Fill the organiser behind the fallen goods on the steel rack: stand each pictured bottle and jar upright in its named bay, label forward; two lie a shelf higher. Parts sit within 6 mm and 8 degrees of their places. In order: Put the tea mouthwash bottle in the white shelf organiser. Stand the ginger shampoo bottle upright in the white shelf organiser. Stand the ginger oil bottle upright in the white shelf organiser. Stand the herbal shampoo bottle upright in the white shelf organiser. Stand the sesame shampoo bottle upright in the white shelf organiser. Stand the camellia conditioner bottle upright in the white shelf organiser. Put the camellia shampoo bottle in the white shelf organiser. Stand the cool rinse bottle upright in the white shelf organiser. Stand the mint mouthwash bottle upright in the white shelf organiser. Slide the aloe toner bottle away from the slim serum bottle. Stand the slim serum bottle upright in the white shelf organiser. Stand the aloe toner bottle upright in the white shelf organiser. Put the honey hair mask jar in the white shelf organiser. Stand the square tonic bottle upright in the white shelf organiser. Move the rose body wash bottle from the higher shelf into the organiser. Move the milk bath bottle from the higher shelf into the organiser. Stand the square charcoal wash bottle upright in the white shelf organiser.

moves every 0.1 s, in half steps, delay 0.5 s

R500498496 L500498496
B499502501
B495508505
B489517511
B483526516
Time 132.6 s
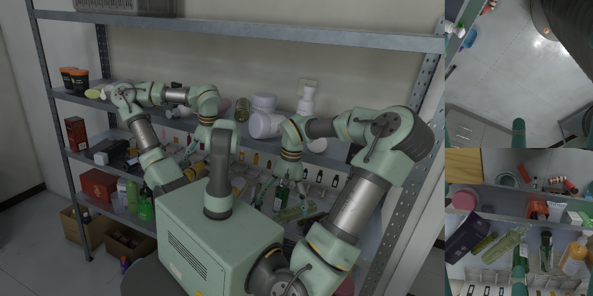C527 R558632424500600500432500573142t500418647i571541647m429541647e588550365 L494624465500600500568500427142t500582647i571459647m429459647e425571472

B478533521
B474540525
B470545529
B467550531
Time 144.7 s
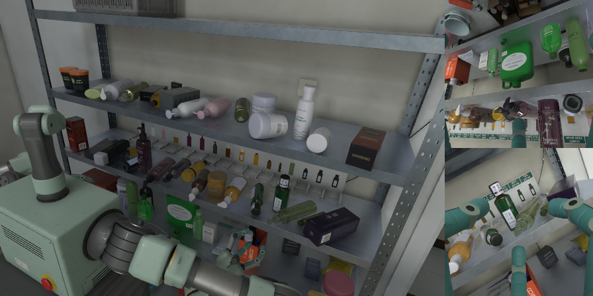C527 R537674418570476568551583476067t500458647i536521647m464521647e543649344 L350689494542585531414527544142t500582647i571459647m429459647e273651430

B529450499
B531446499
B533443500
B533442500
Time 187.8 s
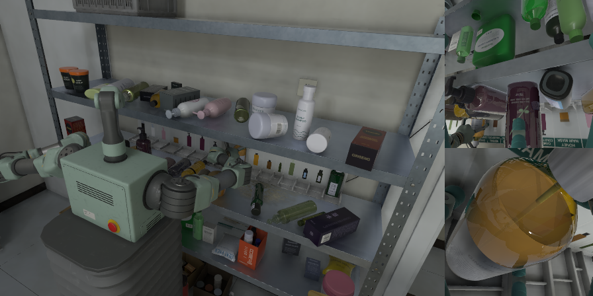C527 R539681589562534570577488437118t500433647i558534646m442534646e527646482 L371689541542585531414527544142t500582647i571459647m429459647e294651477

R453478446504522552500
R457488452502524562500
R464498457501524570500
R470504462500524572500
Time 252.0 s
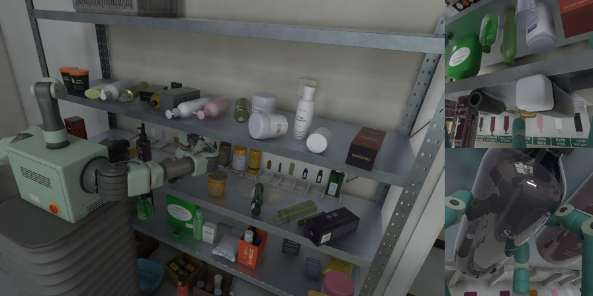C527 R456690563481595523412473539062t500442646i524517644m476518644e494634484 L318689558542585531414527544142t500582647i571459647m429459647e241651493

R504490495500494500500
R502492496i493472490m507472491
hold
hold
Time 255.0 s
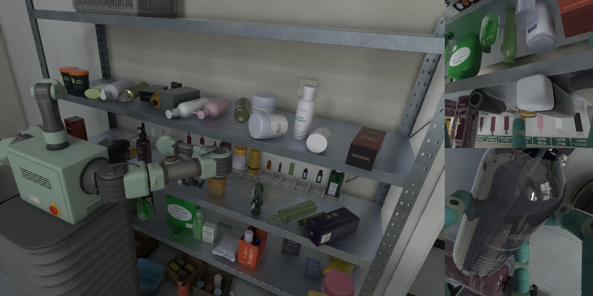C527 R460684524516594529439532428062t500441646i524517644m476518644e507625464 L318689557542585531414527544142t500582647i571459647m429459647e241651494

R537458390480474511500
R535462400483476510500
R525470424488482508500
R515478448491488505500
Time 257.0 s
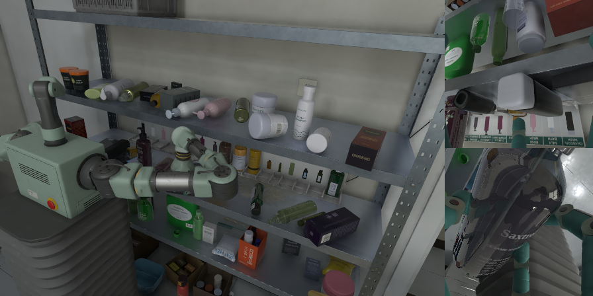C527 R466668486496600501469500405062t500441646i524517644m476518644e506618428 L310689568542585531414526544142t500582647i571459647m429459647e233651505

hold
hold
hold
hold
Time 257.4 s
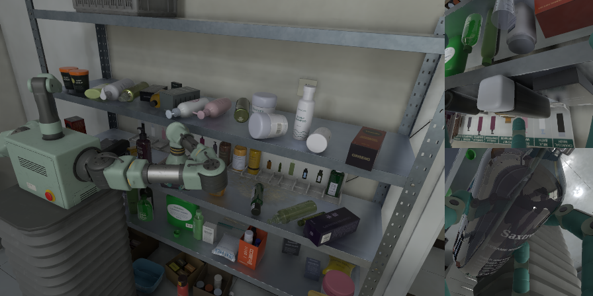C527 R463668490496600501470500405062t500441646i524517644m476518644e503619428 L307689572543585531415527545142t500582647i571459647m429459647e229651509

hold
hold
hold
R504496510504496495500
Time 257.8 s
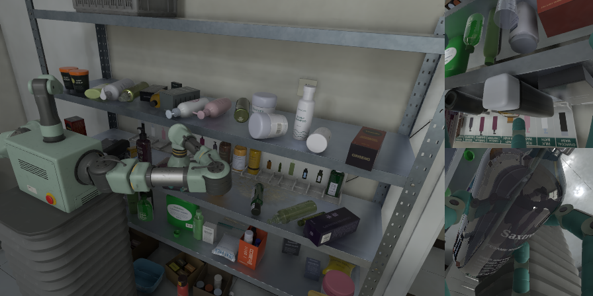C527 R464668490496600501470500405062t500441646i524517644m476518644e503618431 L307689572542585531414527544142t500582647i571459647m429459647e230651509

R509498525506490490500
R523500549512480477500
R536504569518472466500
R545506590522464457500
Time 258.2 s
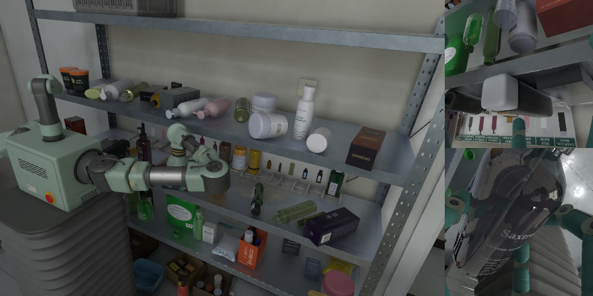C527 R463668489496600502470500405062t500441646i524517644m476518644e503618430 L307689572542585531414527544142t500582647i571459647m429459647e230651509

R548508603526460452500
R548506609526458448500
R544506612526460448500
R539506614525462445500
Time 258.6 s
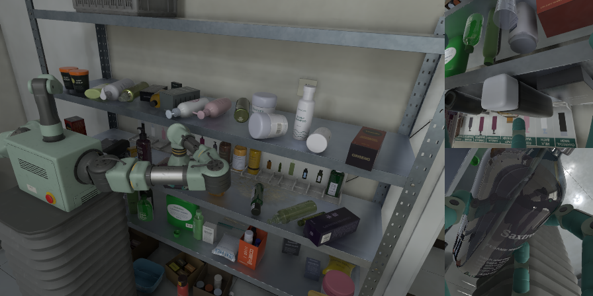C527 R466669494502600505475505403062t500441646i524517644m476518644e503618433 L307689572542585531414527544142t500582647i571459647m429459647e230651509

R535506614524466447500
R531504617522468446500t500544489i494473492m506472492
R529502618522472448500
R523498620519476449500
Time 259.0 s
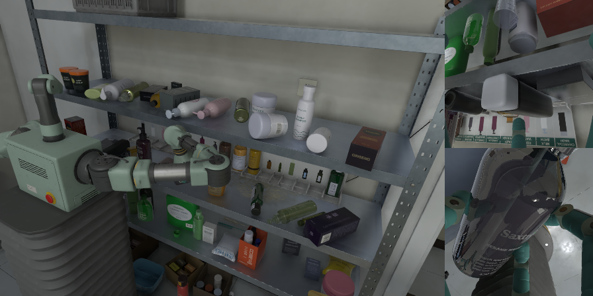C527 R475671512526594521502522402062t500441646i524517644m476518644e504621445 L307689572542585531414527544142t500582647i571459647m429459647e230651509

R518496622516482450500
R514494623514486452500
R509494623514488452500
R507494624513490453500
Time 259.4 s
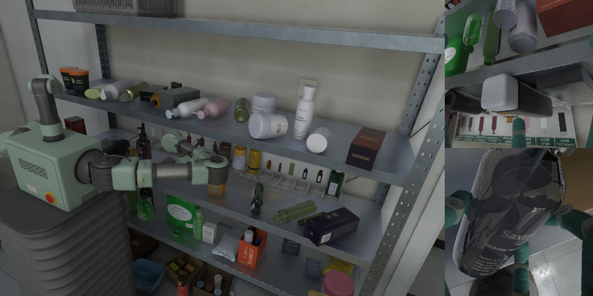C527 R483673534547578541531529410062t500441646i524517644m476518644e502629458 L307689572542585531414527544142t500582647i571459647m429459647e230651509

R505496623510492454500
R505500623510496456500
R508506620509498458500
R516512613507498462500e430508590
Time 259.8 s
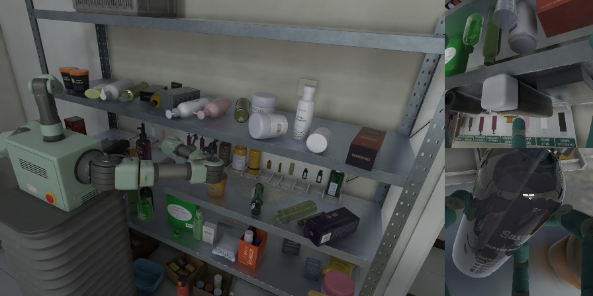C527 R488673559564554555552523418062t500441646i523517644m476517645e496639476 L307689572542585531414527544142t500582647i571459647m429459647e230651509

R523516601505498467500
R530512580503500477500
R534510560504500486500
R531502535i496474492m508474491
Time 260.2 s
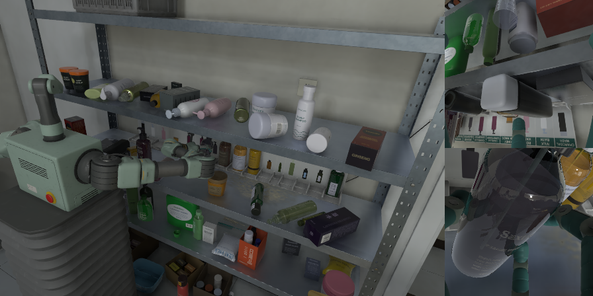C527 R489673580572535560559513421062t500441646i523517644m475517645e488642489 L307689572542585531414527544142t500582647i571459647m429459647e230651509

R523496518
R513492505
hold
hold
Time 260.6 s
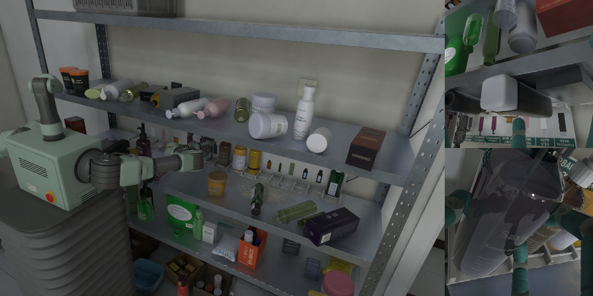C527 R492676599578518560561502421062t500440646i523517644m475517645e477644503 L307689572542585531414527544142t500582647i571459647m429459647e230651508

hold
R502496494500500500500
R503498493497502501500
R503502493
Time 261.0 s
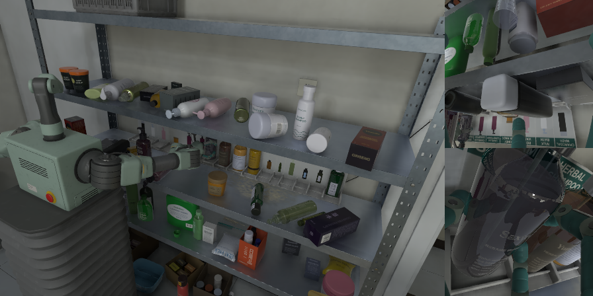C527 R497677605578515561561501421062t500440646i523517644m475517645e473644506 L307689572542585531414527544142t500582647i571459647m429459647e230651508

R500504494
R500506494
R500506496500500500500
R500506496
R500506496
